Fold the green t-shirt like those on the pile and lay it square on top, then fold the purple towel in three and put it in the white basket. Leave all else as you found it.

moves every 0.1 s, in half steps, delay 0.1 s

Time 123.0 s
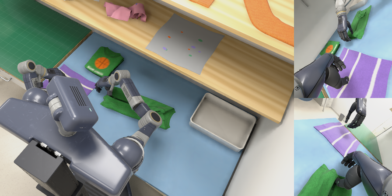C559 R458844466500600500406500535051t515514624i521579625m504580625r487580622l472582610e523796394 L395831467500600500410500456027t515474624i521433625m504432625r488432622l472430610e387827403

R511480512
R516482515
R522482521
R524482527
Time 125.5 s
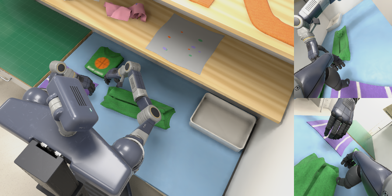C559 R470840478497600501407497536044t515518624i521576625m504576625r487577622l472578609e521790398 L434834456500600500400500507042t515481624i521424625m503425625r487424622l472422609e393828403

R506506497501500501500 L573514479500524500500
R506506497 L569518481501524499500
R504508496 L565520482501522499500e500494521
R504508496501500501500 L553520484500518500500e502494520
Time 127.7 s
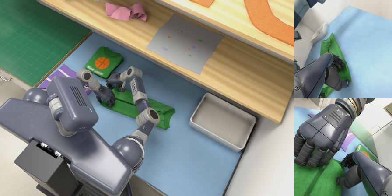C559 R472851477495600502407495537042t515518624i521575625m504576625r487577622l472578609e520793396 L460851450500600500407500537042t515482624i521424625m504425625r487424622l472422609e397829405

R500502497 L500502497
L500502497
L500502497
R500502497 L500502497m499499501
L501504499
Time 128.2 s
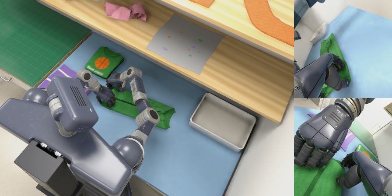C559 R472851477495600502407495537043t515518624i521575625m504576625r487577622l472578609e520793396 L460852449500600500407500536042t515482624i521424625m504424625r487424622l472422609e397829404

hold
hold
L499502499
Lm500498501
hold
R500502497
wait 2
Rt500502500i500499500r500495500l500495500 Lt500498500i500501500m500499501r500505500l500505500
R503504497t501510499i500495499m500498500r500493500l500494500 L501504499t501491499i500505500m500502500r500506500l500506500
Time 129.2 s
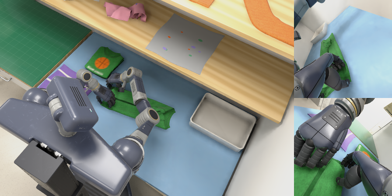C559 R472851477496600502407495537043t515518624i521575625m504576625r487577622l472578609e520793396 L460852449501600500407501537042t515482624i521424625m504425625r487424622l472422609e397829404

R504504496t501520496i500490498m500495499 L503504497t501481496i500510498m500505499
R505502493t503531491i500484496m500491498r500496500l501497500 L503504497t503470491i500516496m500509498r500503500l500503500
R503502494t503531488i500482495m500489497r500496500l501496500 L503504497t503470489i500517496m501510498r500504500l500503500
R504502496t502520492i500487497m500491498r500495500l500494500 L503504497t502481493m501509499r500505500l500505500
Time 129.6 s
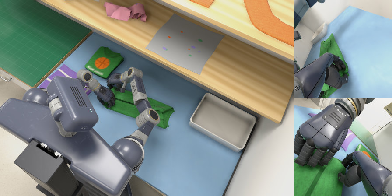C559 R473852477496600502407495537016t516537621i521565623m504571624r487570622l472572609e520794396 L461852449501600500407501537015t516463621i521435623m504430624r487430622l472428609e397829404

Rt501508497m500493499r500494500l500494500 Lt500492498m500507500r500506500l501506500
R504502496t500505499i499493499r500495500l500495500 L502504496t500497500r500505500l501506500
R504502496t500504499m500496500r500495500l500495500 L504504496t500499501i499507499r500505500l500505500
R504504496t500503500i500494499r500496500l500496500 Lt499501501m500502501r500504500l500504500
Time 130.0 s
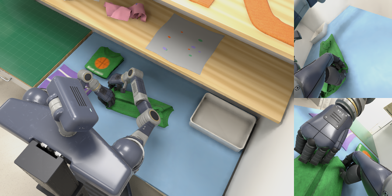C559 R473852477495600502407495537001t517545619i521560623m504563623r487563622l472565609e521794395 L462852449501600500407501537000t517453618i521438624m504438623r488437622l473435609e398829404

R504506496t500506499i500492499m500496500l500497500 L503504497t500498500i499507499m500502501r500503500l500503500
R507506496r500498499l500498500 L503506497i500507498r500503500l500503500
Rt501513495i499489497m501494499r500497500l500497500 L503506497t501491497i500510497m500503500
R506508495t502522488i499483493m501491497r500497500l500497500 L503504497t502479489i499516493m500506498r500502500l500502500
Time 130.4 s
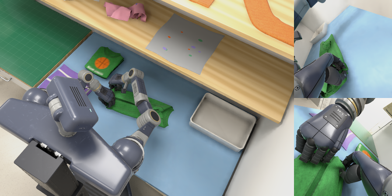C559 R474852476495600502407494537001t517544620i521559625m504561624r487559622l472561609e521794395 L462852449501600500407500536000t517455620i521440624m504441623r487441622l472439609e398829404

R507508493t502523488i499482493m501491497r500497500l500497500 L504504496t503478488i499517493m500506498r500502500
R509508495 L504506496t503478488i499518493m501506498l500502500
Rt503523487i500481492m500492497r500498500 Lr500501500
R506508495t503524487i501480492m500491497l500498500 L503506497t503478488i500519493m501506498r500501500
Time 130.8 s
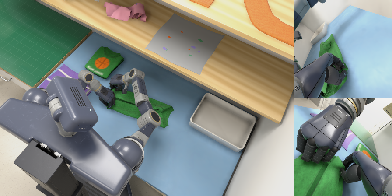C559 R475852476495600503407494536000t516545620i519559625m505558624r487556622l472557609e522795395 L463852448501600500407500536000t516454620i520440625m504444623r487444621l472441609e398829404

Li501520492m500506498r500502500l500501500
R504506496i499479492r500499500 Lt503477488l500501500
R502506496t501525486m500492496r500498500l500499500 L500504497m500506498l500501500
Rm500492496l500499500 Li498520492m500506498r500501500l500501500
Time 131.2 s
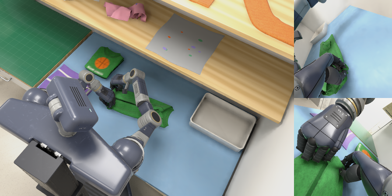C559 R475852476495600503407494537000t519546621i525559625m504556624r487554622l472556609e522795394 L463852448501600500407501536000t518454620i522440625m504445623r488445621l472443609e398829405

R502508496i495479491r500498500l500498500 L500506497t502476487i497521492l500502500
Rt501526486 Lm500506498r500501500
Rm501493497 Li498522491r500501500
Ri499478491 Lt503475486m501506497r500501500
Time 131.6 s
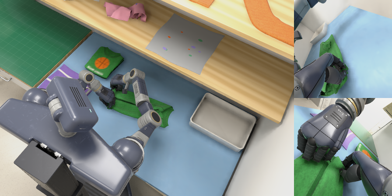C559 R475852476495600502407494537000t516546621i520559625m503555624r487552622l472554609e522795394 L463852448501600500407500536000t517453621i521440626m504446623r488446621l472445609e398829405

Li497522491r500501500l500501500
Ri501477491m501492497 Li492519492m501507497r500501500
Rr500499500 Lr500501500
R503506497t504526485l501499500 L500504500i495521491
